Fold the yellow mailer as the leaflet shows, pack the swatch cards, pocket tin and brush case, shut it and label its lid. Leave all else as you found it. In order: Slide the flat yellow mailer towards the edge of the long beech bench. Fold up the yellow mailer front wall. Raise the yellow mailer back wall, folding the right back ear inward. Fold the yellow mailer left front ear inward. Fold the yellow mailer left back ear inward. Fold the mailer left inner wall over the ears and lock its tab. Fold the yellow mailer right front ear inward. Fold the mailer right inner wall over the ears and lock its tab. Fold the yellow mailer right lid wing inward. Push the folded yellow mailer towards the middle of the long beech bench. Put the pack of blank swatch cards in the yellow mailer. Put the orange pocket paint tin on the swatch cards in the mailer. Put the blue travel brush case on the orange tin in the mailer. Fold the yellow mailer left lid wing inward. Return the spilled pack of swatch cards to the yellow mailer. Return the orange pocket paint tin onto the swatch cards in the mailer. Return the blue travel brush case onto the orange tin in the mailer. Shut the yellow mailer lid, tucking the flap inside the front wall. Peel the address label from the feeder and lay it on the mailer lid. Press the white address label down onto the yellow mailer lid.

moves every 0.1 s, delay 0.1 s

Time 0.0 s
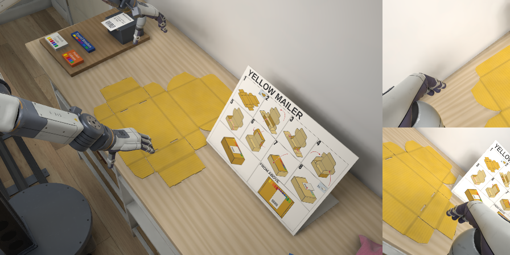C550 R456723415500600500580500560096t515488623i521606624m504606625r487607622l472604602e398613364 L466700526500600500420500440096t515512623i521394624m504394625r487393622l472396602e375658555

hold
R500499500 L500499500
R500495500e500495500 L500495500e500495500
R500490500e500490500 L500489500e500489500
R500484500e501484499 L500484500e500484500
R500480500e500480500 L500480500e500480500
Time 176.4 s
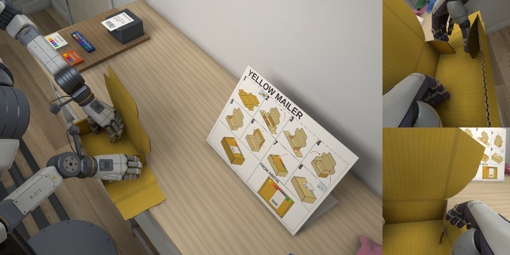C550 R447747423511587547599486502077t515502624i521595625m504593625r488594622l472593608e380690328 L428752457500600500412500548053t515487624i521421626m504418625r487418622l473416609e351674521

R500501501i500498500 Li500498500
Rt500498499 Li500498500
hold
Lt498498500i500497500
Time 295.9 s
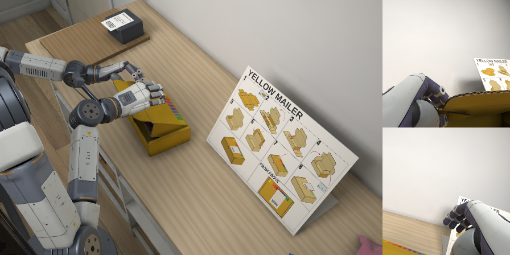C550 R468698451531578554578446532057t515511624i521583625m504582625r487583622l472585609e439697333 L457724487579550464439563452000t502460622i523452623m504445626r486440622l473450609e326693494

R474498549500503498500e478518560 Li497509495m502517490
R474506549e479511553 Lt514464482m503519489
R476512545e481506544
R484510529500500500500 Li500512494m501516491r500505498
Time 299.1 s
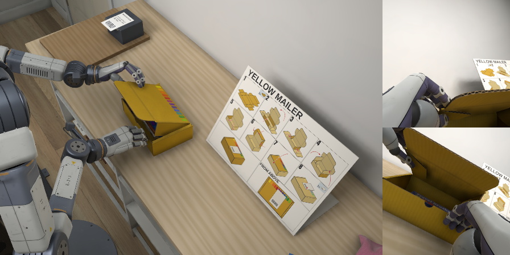C550 R453745444529587541577453544056t515511624i521583625m504581625r487583622l472585609e422699331 L457724487579549463439563452000t502460622i522451624m505445626r486440622l473450609e327693495

R513500500500492500500m500502501 L500501500498502499500
R513500500500492500500 L499502501498502500500
R511500500500494500500m499503501 L499503502498502500500i502515493m505520488r500502500
R509500500500495500500
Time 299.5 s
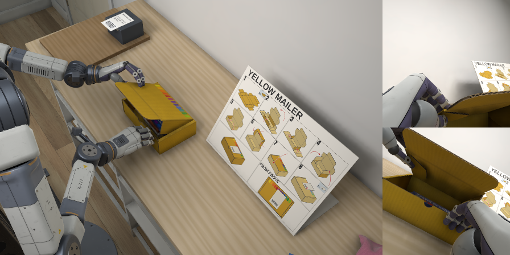C550 R458745443525586544571453552056t515511624i521583625m504581625r487583622l472585609e429697328 L457724487579546460439564453000t500461622i517450623m500445625r486442621l473450609e328692498

R506500500
Rm500503500 Lt511464482i498512493m502517490r501503499
Lt510464482i497512494m501516492
Rm500504500
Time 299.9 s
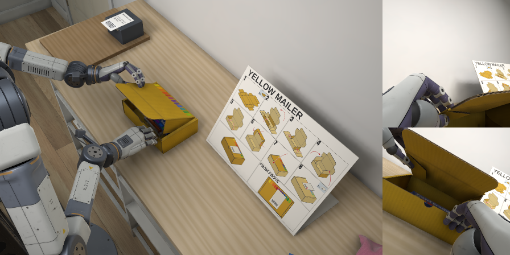C550 R460745443524586545569453555056t515511624i521583625m504581626r487583622l472585609e433696327 L457724488579546460439563452000t503461623i523451623m504445625r486441622l473450609e328691498

hold
R505493491500499501500 Li502516492m500514493
R514480473500497501500 L500500501500501500500
R525467464501496500500m500500499e532466461 L500500500m499512494
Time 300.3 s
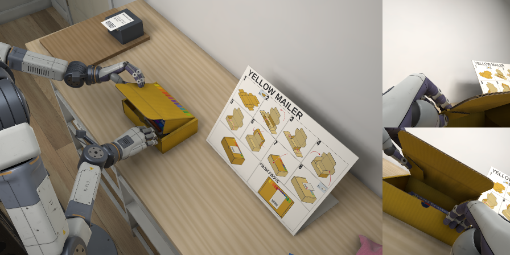C550 R461743441523586545569453555058t515511624i521583625m504584626r487583622l472585609e433695326 L457724488579546459439563452000t502461622i519450624m507446625r487441622l473450609e328691498

R534457471502497500500m500498499e539462466 Lt510465482i500514492m497509495r500504499
R539453483503498501500m500498500e540463477
R540451489504498501500e538462482 Li499513493m498511494
R534451498504498501500 Lt511465483m499513494
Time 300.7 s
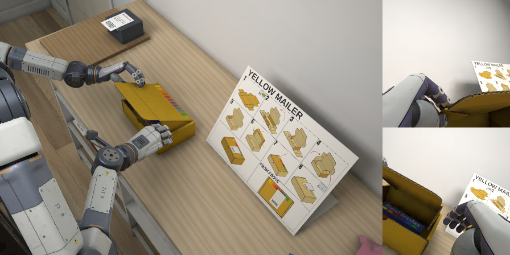C550 R475725430520585549567452556057t515511624i521583625m504583625r487583622l472585609e448680313 L457724487579546459439563452000t502460622i521451623m506446625r486441622l473450609e328691499

R526449510505500500500 Li498512494m500514493
R512452525506501500500 Li495508496m500515492r501505498
R498458539506503500500 Li494507496m499513493
R482468549505503501500e504536546 Li495509496m496507497
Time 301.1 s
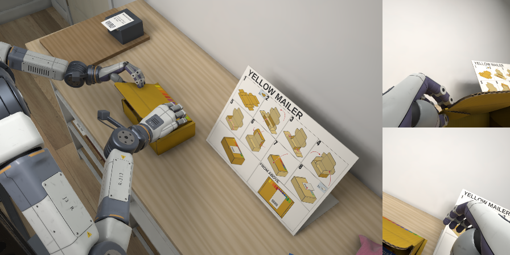C550 R483705436520581555567448553057t515511624i521583625m504583625r487583622l472585609e459672312 L457724487579546459439563452000t502460622i523451623m509447625r486440622l473450609e328691499

R470481551504503500500e493544555 Li498513494m496509496
R463491551503504499500e481546559 Li499514493m498513494
R461498550503504499500e472542560 Lt512467483m499515492
R460504550e469535558 Lt512466483m501516491
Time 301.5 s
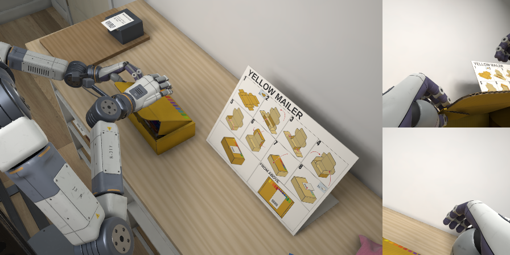C550 R471698457523578558570446546057t515511624i521583625m504583625r487583622l472585609e457689333 L457724487579545459439563452000t500460622i520450623m503445626r486440622l473450609e328691499

R460512549e468528554 Lm503519489r500504499
R468513538501500500500e475518540 Lt515465483m505520488
R484508520
Li501513493m502516490
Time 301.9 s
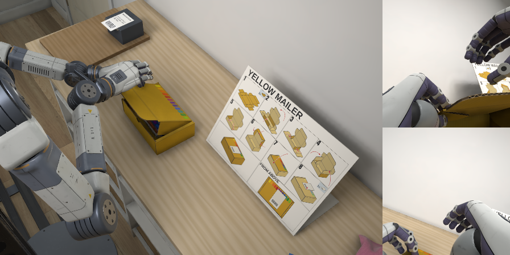C550 R457702475524577559570445544057t515511624i521583625m504583625r487583622l472585609e444701355 L457724488579545459439564452000t500461622i519451623m504446625r486441622l473450609e328691499

R501500498500500500500 Lm501515491r501504499
hold
Li499511495m502517490
R499501501500501500500
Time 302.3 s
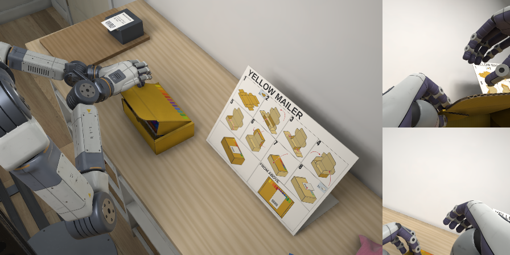C550 R457702474524577559570444544057t515511624i521583625m504583625r487583622l472585609e444701356 L457724488579545459439564453000t500461622i521452623m503446625r486441622l473450609e328691499

R494506499500506500500 L501500500
R489512497500510500500 L502499501i502514493m500514493r500505498
R487515496500508500500 L502497501
R489516495 L502497501
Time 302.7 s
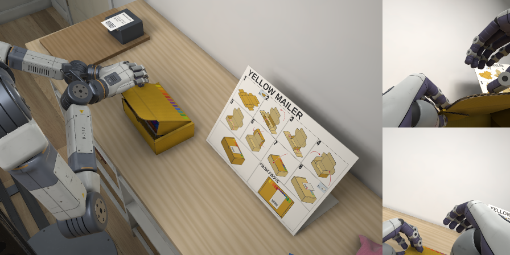C550 R454705474529577557574444538056t515511624i521583625m504583625r487583622l472585609e438703357 L457724488579546459439563452000t500461622i520451623m505447625r486441622l473450609e328691499

R491519494 Li499511494
R493521494 Li498508495
R495522495t498495500e498499492 Lt515464482i498506497
R496523496t497493501e499499494
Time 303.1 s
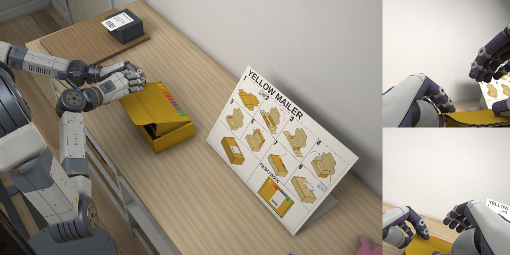C550 R450711472530577557575444536050t518518624i521583625m504583625r487583622l472585609e433704355 L458724488579546459439563453000t499461622i521454622m505447625r486440622l473450609e329691499

R498524498t496490501e499499495
R500524500t496488501e498500497 Li500506497m500514492
R505519503t495486500e502500501
R511515507t495486500e505500505 Lt517464483
